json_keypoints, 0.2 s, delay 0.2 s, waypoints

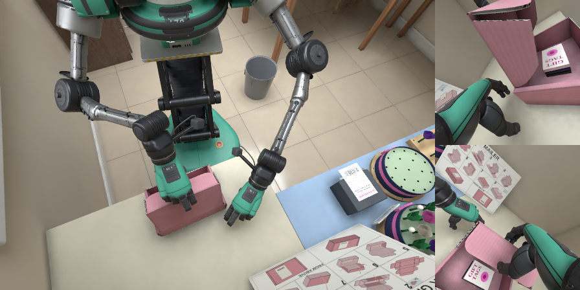R 537 -46 958, 5 1 -100, 97 24 6, 44, tips 15 18 124, 24 77 125, 7 77 126, -10 40 66, -22 39 60. L 581 100 805, 13 -13 -98, -70 69 -18, 67, tips 15 -6 125, 24 -88 125, 6 -87 125, -10 -40 66, -22 -40 59. Base. Camera 715 7 1605, -43 8 -90, 17 99 1
{"right": {"points": [530.4, -47.9, 1077.9, 505.8, -54.1, 956.3, 568.0, -38.5, 959.9], "thumb": [15.3, 17.6, 124.5], "index": [23.7, 76.7, 125.3], "middle": [6.8, 76.8, 125.6], "ring": [-9.7, 40.1, 66.5], "little": [-21.6, 38.7, 59.6]}, "left": {"points": [566.1, 114.8, 922.9, 550.7, 129.5, 797.1, 611.9, 69.8, 812.7], "thumb": [15.1, -5.6, 124.6], "index": [23.7, -87.6, 125.4], "middle": [6.3, -87.5, 125.0], "ring": [-9.9, -40.2, 66.1], "little": [-21.6, -39.6, 59.2]}, "base": [0.0, 0.0, 0.000]}

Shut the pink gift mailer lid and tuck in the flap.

{"right": {"points": [512.7, -52.4, 1058.6, 487.4, -58.6, 937.2, 549.0, -42.7, 940.2], "thumb": [14.6, 17.2, 124.6], "index": [24.1, 76.2, 125.2], "middle": [6.8, 76.2, 125.6], "ring": [-9.7, 40.2, 66.7], "little": [-21.4, 38.6, 59.6]}, "left": {"points": [563.0, 112.4, 923.1, 546.9, 127.1, 797.2, 609.5, 68.0, 812.7], "thumb": [15.1, -5.7, 124.7], "index": [23.7, -87.8, 125.4], "middle": [6.3, -87.4, 125.1], "ring": [-9.9, -40.1, 65.9], "little": [-21.4, -39.5, 58.9]}, "base": [0.0, 0.1, 0.000]}
